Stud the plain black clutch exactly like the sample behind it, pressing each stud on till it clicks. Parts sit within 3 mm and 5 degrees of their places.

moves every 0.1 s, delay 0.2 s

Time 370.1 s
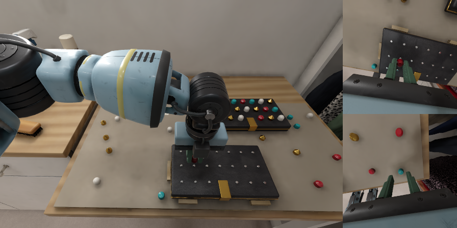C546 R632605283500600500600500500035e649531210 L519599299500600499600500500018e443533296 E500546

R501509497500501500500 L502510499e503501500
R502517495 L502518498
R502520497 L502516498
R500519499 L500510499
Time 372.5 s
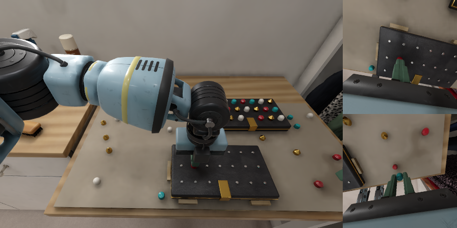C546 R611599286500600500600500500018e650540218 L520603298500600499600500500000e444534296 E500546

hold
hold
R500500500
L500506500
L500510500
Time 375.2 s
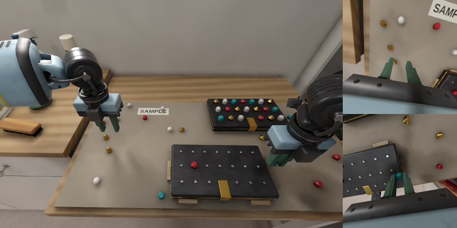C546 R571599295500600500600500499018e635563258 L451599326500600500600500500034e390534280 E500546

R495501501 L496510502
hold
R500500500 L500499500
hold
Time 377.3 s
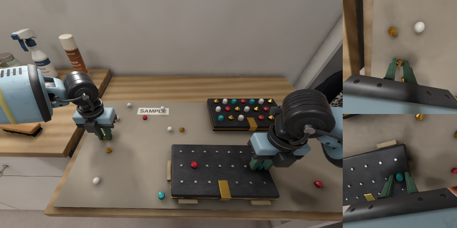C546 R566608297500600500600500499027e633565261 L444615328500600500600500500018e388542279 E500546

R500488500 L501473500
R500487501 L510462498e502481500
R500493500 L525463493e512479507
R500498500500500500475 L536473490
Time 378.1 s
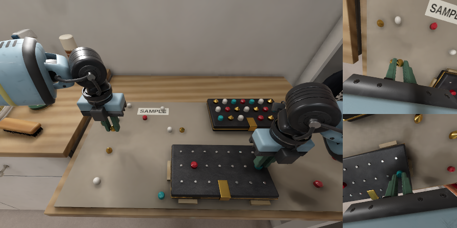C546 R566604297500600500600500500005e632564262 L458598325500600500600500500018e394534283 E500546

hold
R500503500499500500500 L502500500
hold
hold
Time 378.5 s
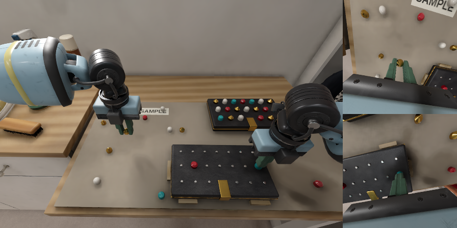C546 R566605297500600501600500499000e632564262 L468598322500600500600500500018e400534286 E500546

hold
R500508499
R500512499
R500512499
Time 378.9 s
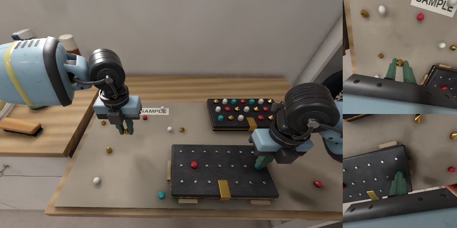C546 R566605297500600500600500499000e632564262 L468598322500600500600500500018e400534286 E500546

R500512500
hold
hold
R504499499 L513500498
R511487497499500500534 L526500494e519495509
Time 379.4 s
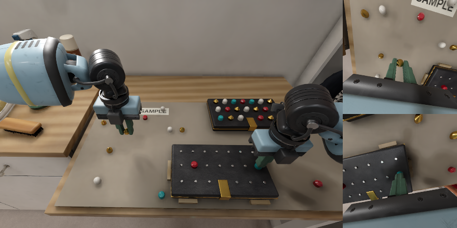C546 R566605298500600501600500499000e633565262 L468598322500600500600500500018e400534287 E500546

R526483494 L534499491
R539487490 L537499488
R545494489500500501500 L538500487
R546499490 L538500489
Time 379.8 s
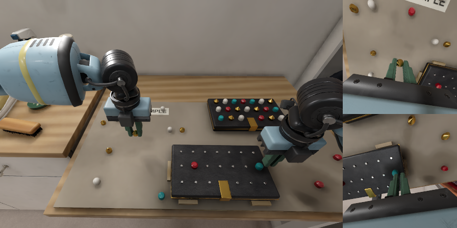C546 R572601296500600500600500499013e636561257 L477598319500600500600500500018e407532289 E500546

R545501490 L538500490
R544501491 L537501490
R542506491 L536501490e533498506
R537511492500501500500 L532501490
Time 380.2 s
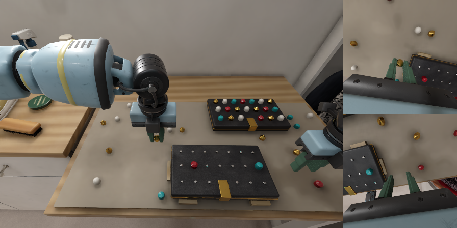C546 R592599291500600500600500500034e646553238 L494598315500600500600500500018e421533294 E500546

R525514494 L525501493
R512515497 L517502495
R504510499 L509502498
R501503500
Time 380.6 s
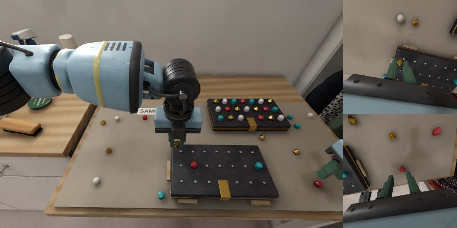C546 R607603288500600500600500499034e649546224 L508598311500600500600500500018e433532296 E500546

hold
hold
R500509500 L500510500
R500518500 L500520500
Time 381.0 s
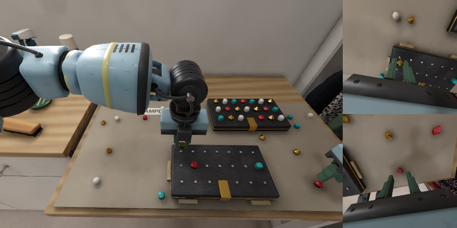C546 R609606288500600500600500499034e650545223 L511599310500600500600500500018e435533296 E500546

R500521500 L500518499
R500518500 L500510500
R500514499 L500507500
R500509500 L500506500
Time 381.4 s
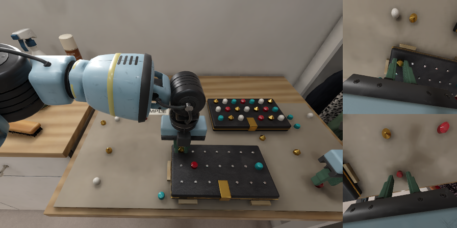C546 R609613287500600500600500499034e649547223 L511605310500600500600500500018e436536297 E500546

R500505500 L500503500
hold
hold
hold
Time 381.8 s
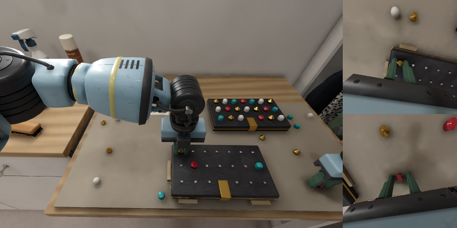C546 R609616287500600500600500499034e649548224 L511607310500600500600500500018e436537297 E500546

R500500500500500500466 L500501500500500500510
L500501500500500500507
hold
hold
hold
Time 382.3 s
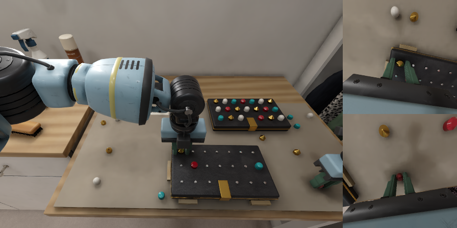C546 R609616287500600500600500499018e649548224 L511607310500600500600500500025e436537297 E500546

hold
R499490500 L500495500
R498473500 L500484501
R489463500 L500482501
R473464499 L499490500
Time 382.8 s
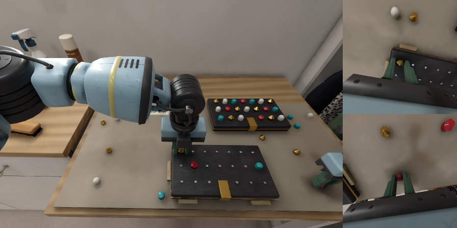C546 R608613287500600500600500499018e649547224 L511605310500600500600500500025e436537297 E500546

R461474499 L499498500500500500475
R455487499e493516533
R459497499e491514533 L500502500
R469500499500499500500 L500505500
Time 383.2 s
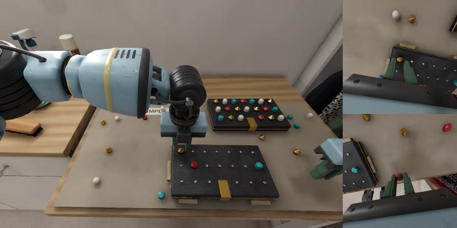C546 R596600287500600500600500499018e649549229 L510601310500600500600500500015e435535296 E500546

R481500499 L500505500
R492500500
hold
hold
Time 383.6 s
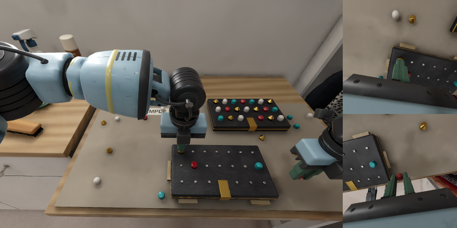C546 R584600287500600500600500500018e645555241 L510602310500600500600500500000e436535297 E500546

L500503500
R500500500 L500506500
L500510500
L500512500
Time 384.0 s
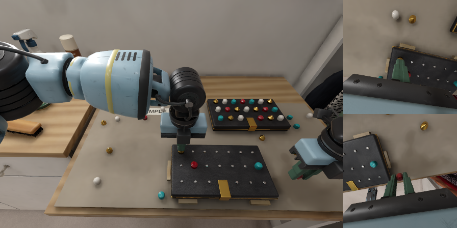C546 R584600287500600500600500500018e645555242 L510603310500600500600500500000e435535297 E500546

hold
L500512499
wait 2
R493500501 L494499504
R485500501 L486488509499500501534
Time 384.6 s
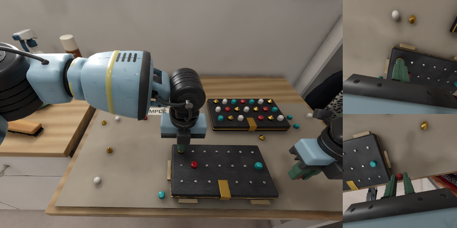C546 R584600287500600500600500500018e645555242 L511603311500600501600500500000e436536297 E500546

R479499500 L473486519
R477499499 L462491526
R477500499 L456497528e466498494
R477501500 L457499529e469498493
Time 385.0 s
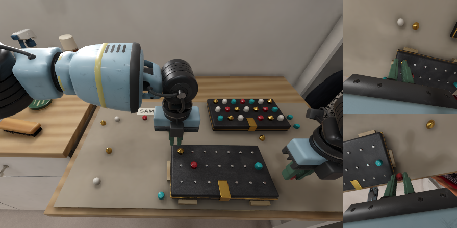C546 R578600287500600500600500500018e642557246 L504599314500600500600500500018e430534296 E500546

R477500500 L457500530e471500492
R477500499 L457499530
R477501499500500499500e485501523 L456501529500500500500
R477500499e486496523 L457501529
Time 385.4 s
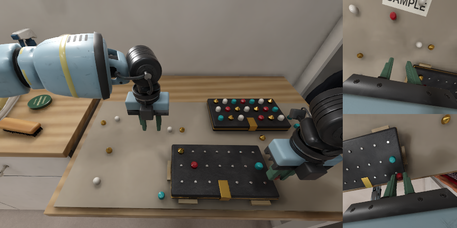C546 R568599286500600500600500499018e636562256 L485598327500600500600500500034e416533293 E500546

R477500500e485492522 L457500529
R477500500e485492521 L457501529
R479501499e484497518 L460506527
R481501499e484500516 L466510523
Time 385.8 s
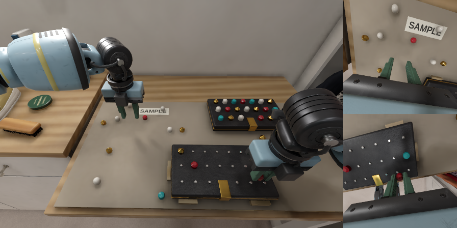C546 R559600286500600500600500499018e630560266 L468598338500600500600500500034e407535290 E500546

R485501500e488500512 L477514516
R490502500e492498508 L487517508
R495501500 L495510504
hold
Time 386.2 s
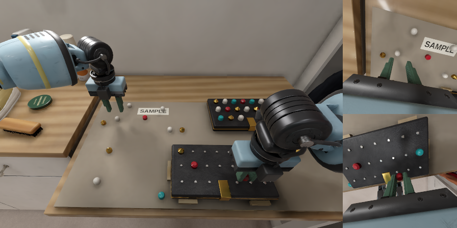C546 R549600286500600500600500500018e623560274 L450602349500600499600500500034e404538289 E500546

hold
hold
R499511500 L500509499
R499520499 L500518499
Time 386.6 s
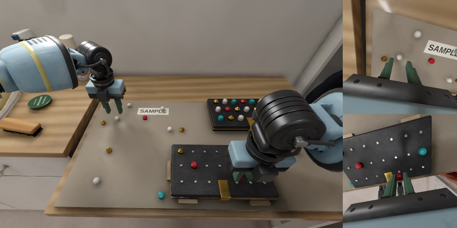C546 R548600286500600500600500499018e622559275 L449605351500600500600500500034e404540289 E500546

R499517500 L500522499
R500510500 L501518500
R500507500 L500514500
R500506500 L500509500
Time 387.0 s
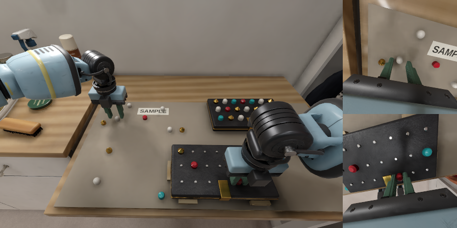C546 R547606286500600500600500500018e622562274 L449612350500600499600500500034e404543289 E500546

L500505500
hold
hold
hold
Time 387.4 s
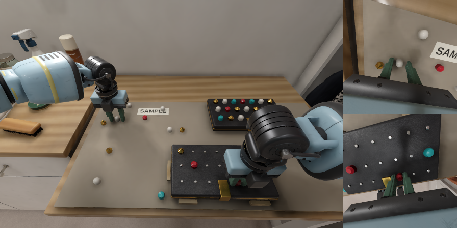C546 R547608286500600500600500500018e622563273 L449616350500600500600500500034e405545289 E500546

R500502500500500500510 L500500500500500500466
R500502500500500500507
R500501500
hold
R500495500 L500490500
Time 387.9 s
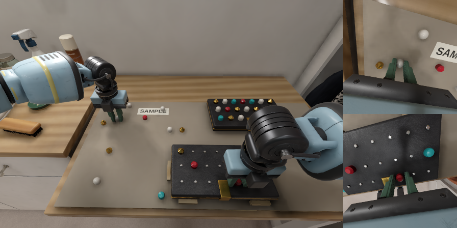C546 R547609286500600500600500500025e622564273 L449616350500600500600500500018e405545289 E500546

R500487500 L501473500
R500485500 L508463494
R500492500 L520463483
R500498500500500500475 L529473475
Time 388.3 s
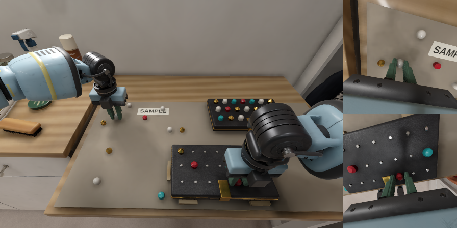C546 R547606286500600500600500499025e622562274 L449610350500600500600500500018e404542289 E500546

L534486472e505487501
R500502500 L532496475
R500505500 L525499480
R500505500 L515501487
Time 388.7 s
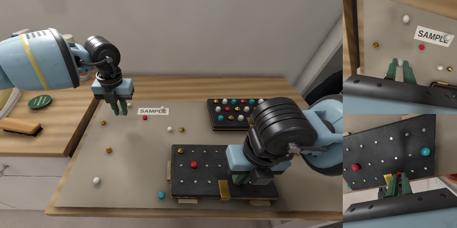C546 R547604286500600500600500499004e622561274 L461598341500600500600500500018e405535289 E500546

L506500495
hold
hold
hold
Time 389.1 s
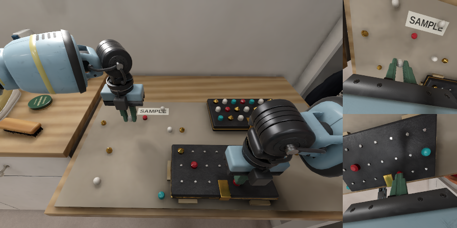C546 R547605286500600500600500499000e622562274 L468598335500600500600500500018e407535290 E500546

R500508500
R500512500
R500512500
R500512500
hold
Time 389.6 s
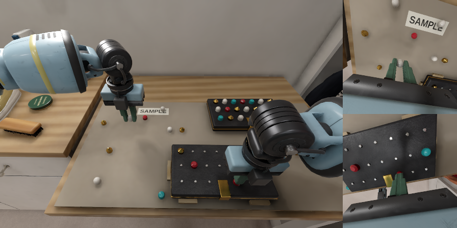C546 R547605286500600501600500500000e622562274 L468598335500600500600500500018e407535290 E500546

hold
R505498501 L510500493
R513486503499500500534 L521500485
R529482507500501500500 L527499479
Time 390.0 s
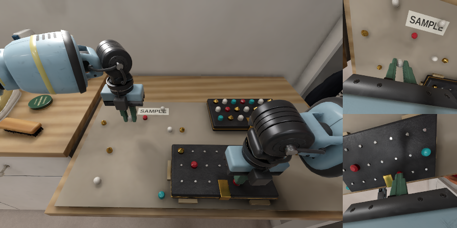C546 R547605286500600501600500500000e622562274 L468598335500600500600500500018e407535290 E500546

R542487510500502500500 L529499476
R548495512500503501500 L530500475
R549499513500503501500 L530500476e517494505
R549500513500503500500 L530500476
